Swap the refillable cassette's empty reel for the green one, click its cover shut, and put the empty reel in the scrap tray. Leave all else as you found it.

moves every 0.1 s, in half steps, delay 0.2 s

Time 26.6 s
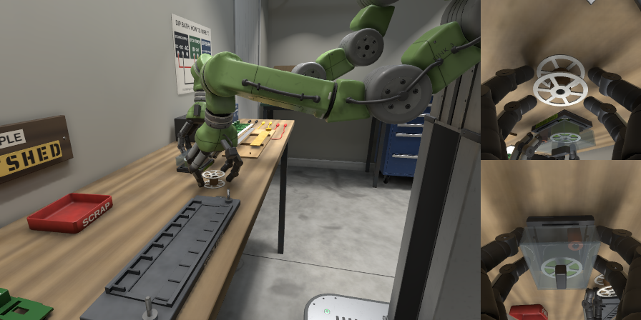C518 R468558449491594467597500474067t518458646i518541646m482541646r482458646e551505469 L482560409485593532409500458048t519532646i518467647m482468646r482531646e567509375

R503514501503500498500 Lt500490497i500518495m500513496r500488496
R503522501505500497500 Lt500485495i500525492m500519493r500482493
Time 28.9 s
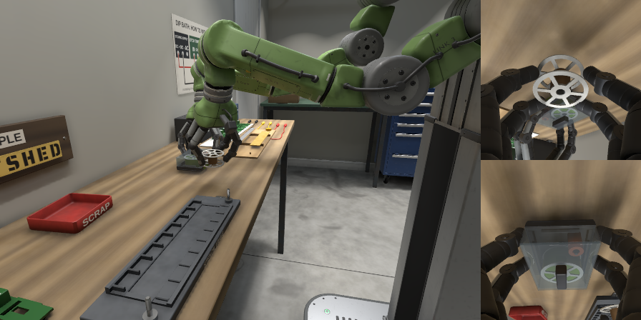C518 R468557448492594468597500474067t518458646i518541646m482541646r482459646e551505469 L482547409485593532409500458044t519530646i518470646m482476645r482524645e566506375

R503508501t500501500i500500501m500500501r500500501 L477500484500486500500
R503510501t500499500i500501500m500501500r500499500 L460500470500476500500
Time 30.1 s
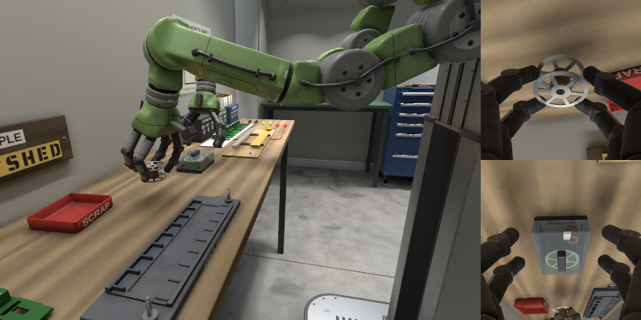C518 R471545458491594468597501474086t518449646i518551647m482551647r482449647e552503472 L446548385468593517455501411044t519530646i518470646m482476645r482524645e544503374

R517472553 L434500455498462501500
R510482533 L433500453499462503500
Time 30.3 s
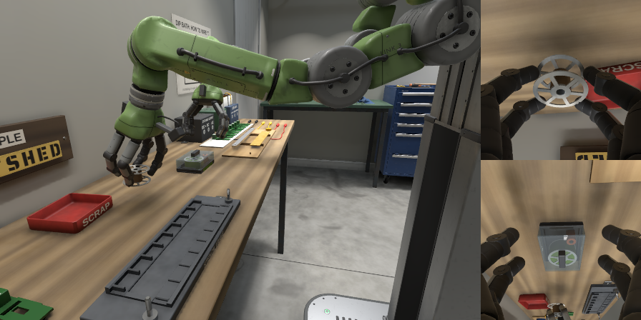C518 R472542464491594468597500474086t518449646i518551647m482551647r482449647e553501475 L441548381467594513465501406044t519530646i518470646m482476645r482524645e538501373

R506492515 L433500453499462503500
L442498460498466501500
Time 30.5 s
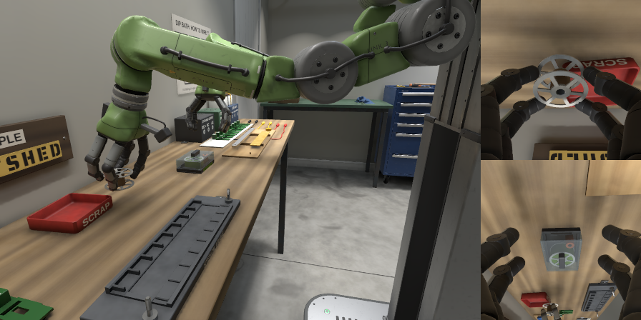C518 R473540468491594468597500474086t518449646i518551647m482551647r482449647e553501476 L433548377466594508478500402044t519530646i518470646m482476645r482524645e532499372

L454498469500474500500
L472498479501482502500
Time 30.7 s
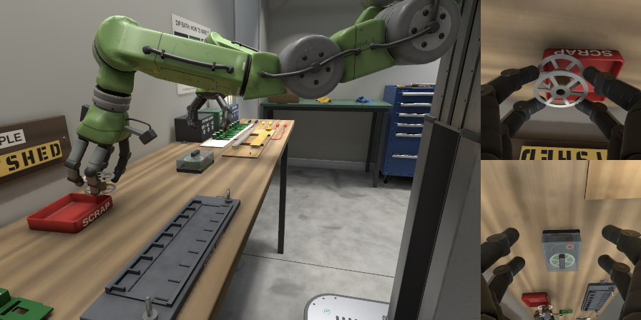C518 R473540468492594468597500474086t518449646i518551647m482551647r482449647e553500477 L427548372465594503490500400044t519530646i518470646m482476645r482524645e526497372

hold
L502498499498498501500
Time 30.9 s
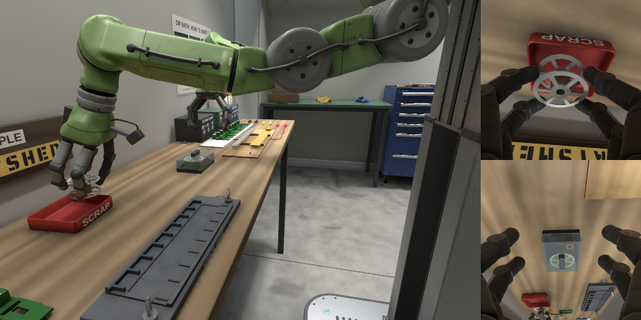C518 R473540468492594468597500474086t518449646i518551647m482551647r482449647e553500477 L422548369465593501498501400044t519530646i518470646m482476645r482524645e523495371

hold
Lt499485495i501523492m501513496r501487496
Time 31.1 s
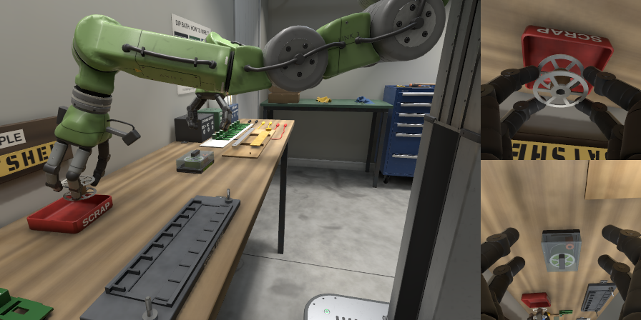C518 R473540468492594468597500474086t518449646i518551647m482551647r482449647e553500477 L423548369464593501498500400044t519530646i518470646m482476645r482524645e522495371

hold
L500500500e496488500
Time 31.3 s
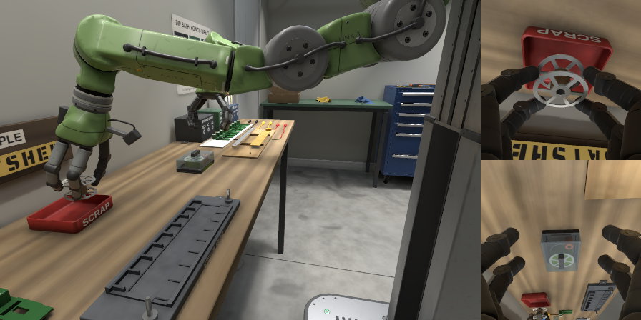C518 R474540468492594468597500474086t518449646i518551647m482551647r482449647e553500477 L423548369464593501498500400044t519530646i518470646m482476645r482524645e522495371

L490510494
L482522490500502500500
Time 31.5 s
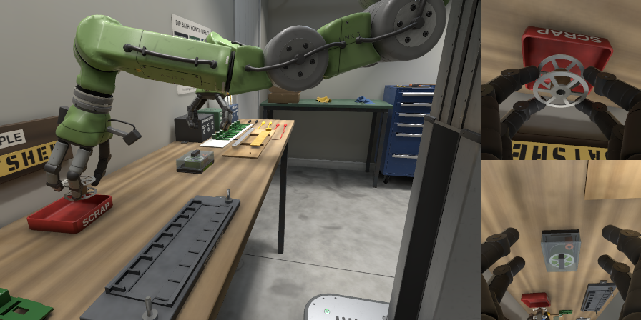C518 R473540468492594468597500474086t518449646i518551647m482551647r482449647e553500477 L423548369465593501498500400044t519530646i518470646m482476645r482524645e522494371

L488540491i501523493m501513497r501487496
L495542496
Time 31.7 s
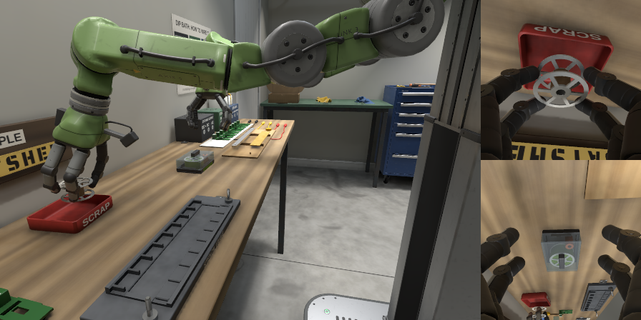C518 R474540468492594468597500474086t518449646i518551647m482551647r482449647e553500476 L421551368465594501498500400044t519530646i518470646m482476645r482524645e520493371

L502536499
R503498501 L503522501
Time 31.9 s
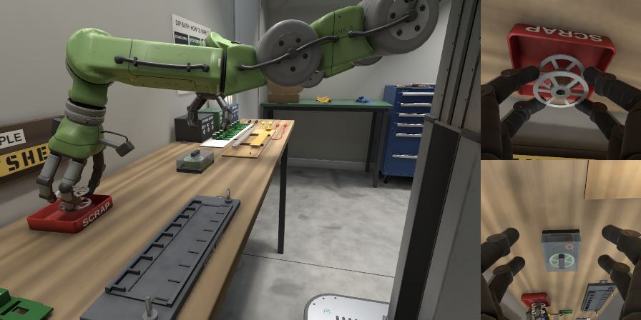C518 R473540468492594468597500474086t518449646i518551647m482551647r482449647e553500476 L420556367465594501497500400044t519530646i518470646m482476645r482524645e519494370

L503510501
hold
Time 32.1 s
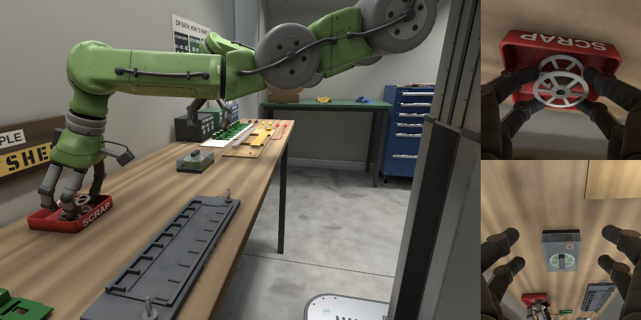C518 R473540468492594468597500474086t518449646i518551647m482551647r482449647e553500476 L419558367465594501497500400044t519530646i518470646m482476646r482524645e519494370

L503498501i501523493m501513496r501487496
hold
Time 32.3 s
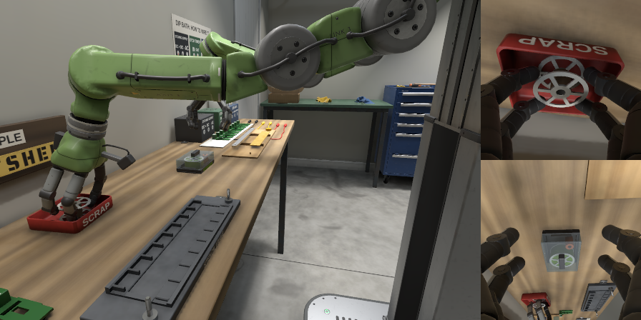C518 R473540468492594468597500474086t518449646i518551647m482551647r482449647e553500476 L419559367465594501497500400044t519530646i518470646m482476645r482524645e519494370

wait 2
L504496500i501523493m501512496r501487496
Li501523493m501512496r501487496
Li501523493m501512496r501487496
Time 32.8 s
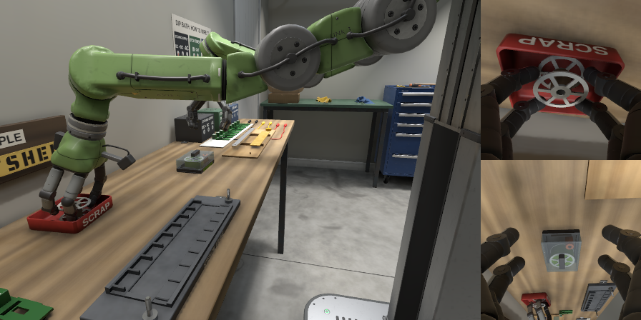C518 R473540468492594468597500474086t518449646i518551647m482551647r482449647e553500476 L419559367465594501497500400044t519530646i518470646m482476645r482524645e519495370

Li501523493m501512497r501487496
Li501523493m501512497r501487496
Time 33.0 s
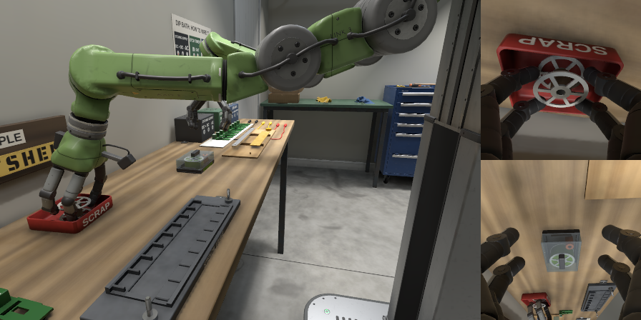C518 R473540468492594468597500474086t518449646i518551647m482551647r482449647e553500476 L420559367465594501497500400044t519530646i518470646m482476645r482524645e519495370

Li501523493m501512497r501487496
Lt500492498i501512497m501506498r501493498
Lt500501500i500501500m500501500r500499500
L503498501i500499500m500499500r500501500
Lt500501500i500499500m500499500r500501500
Lt500501500i500498500m500498500r500502500
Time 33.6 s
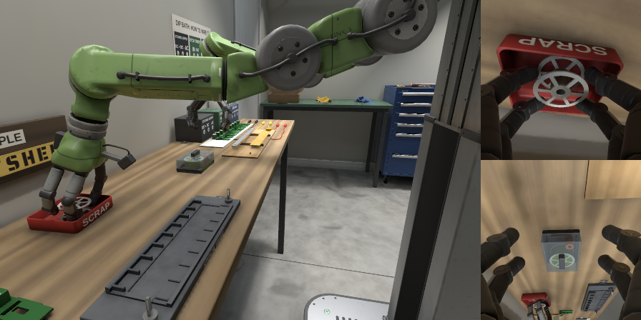C518 R473540468492594468597500474086t518449646i518551647m482551647r482449647e553500476 L420559367465594501497500400048t519532646i518468646m482475646r482525646e519495370

L503496501t500502500
L503480501
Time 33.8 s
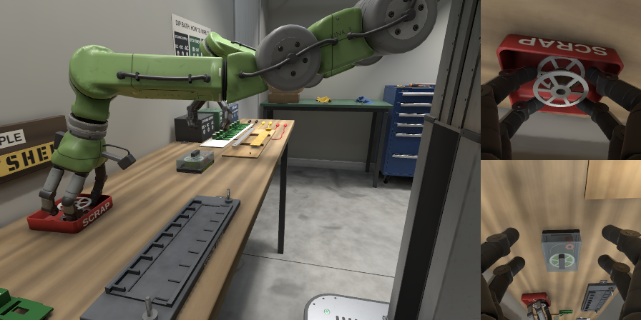C518 R473540468492594468597500474086t518449646i518551647m482551647r482449647e553500476 L420559367465594501497500400050t519533646i518467646m482474646r482526646e519495370

L503452501t500501500m500498500r500502500
L516428500t500499500m500495500r500505500
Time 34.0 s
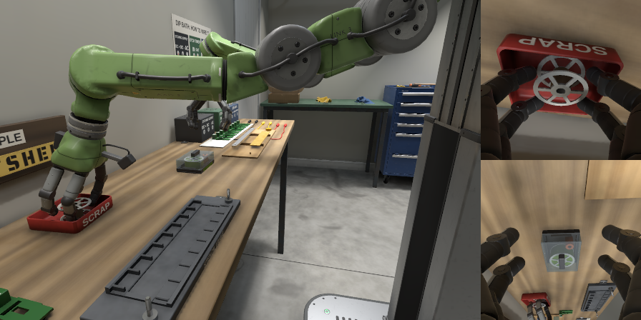C518 R473540468492594468597500474086t518449646i518551647m482551647r482449647e553500476 L420556367465594501497500400051t519534646i518467646m482473646r482527646e519494370

L537412499m500495501r500505501
L553422499500500500500t499499501m500496501r500504501
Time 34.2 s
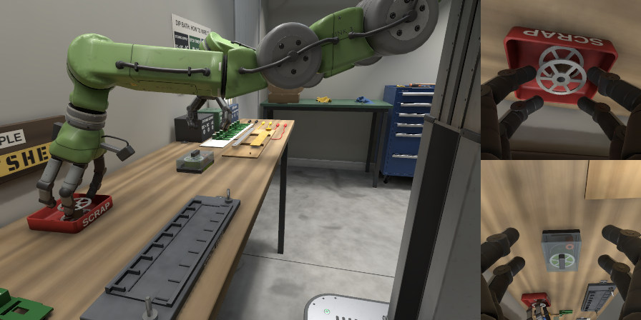C518 R473540468492594468597500474086t518449646i518551647m482551647r482449647e553500476 L420550367464593501497500400051t519534646i518467646m482471646r482529646e521493370

L556440500
L544464500m500498500
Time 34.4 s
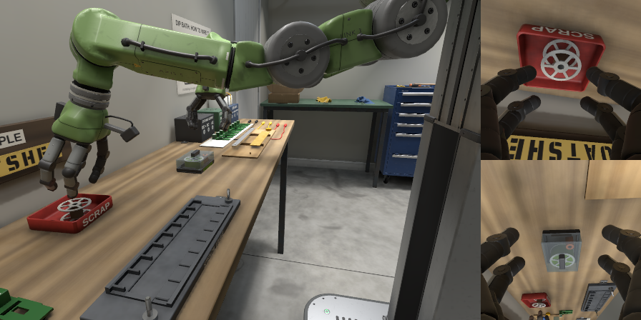C518 R473540468492594468597500474086t518449646i518551647m482551647r482449647e553500476 L427541367464593501497500400050t519533646i518467646m482468647r482532647e525494370

Lm500499500r500501500
L506498499
